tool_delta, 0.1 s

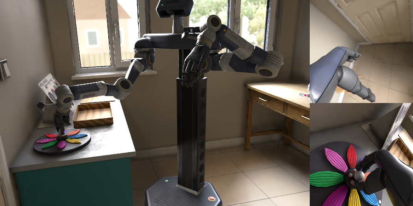R -490 478 1186, 0 100 0, -55 0 83, 23, tips 13 28 124, 23 65 125, 6 65 125, -10 42 56, -22 42 51. L 142 204 983, 0 100 0, 61 0 79, 96, tips 15 12 123, 21 -106 124, 4 -106 125, -13 -107 122, -28 -104 102. Base. Camera 547, -1 28 96, 100 4 0

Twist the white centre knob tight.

R499500500500500462507t501497500i500505500m500504500r500500500l500500500 L500500500 B500500500
